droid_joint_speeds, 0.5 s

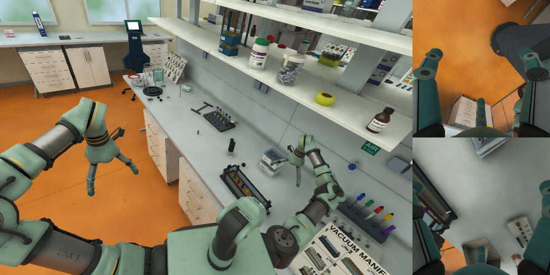R joints 82 68 -68 69 -145 130 -105, 474 -580 1080, -1 1 -100, -54 -84 0, 142, tips 0 -103 132, 90 52 133, -90 52 133. L joints 0 140 26 105 -73 115 -99, 319 319 1366, 0 0 -100, 0 -100 0, 142, tips 0 82 147, 71 -41 147, -71 -41 147. Torso joints 445. Base. Camera -131 125 1903, 74 -21 -64, -18 -98 11

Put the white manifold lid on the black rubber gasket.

[0.01, 0.15, 0.07, -0.50, -0.11, -0.04, 0.55, 0.00, 0.000, 0.009, 0.009, -0.010, -0.007, 0.008, 0.013, -0.006, 0.009, 0.00, 0.00, 0.00, 0.00, 0.00, 0.00, 0.00, 0.00, 0.000, 0.000, 0.000, 0.000, 0.000, 0.000, 0.000, 0.000, 0.000, 0.000, 0.000, 0.000, 0.000]
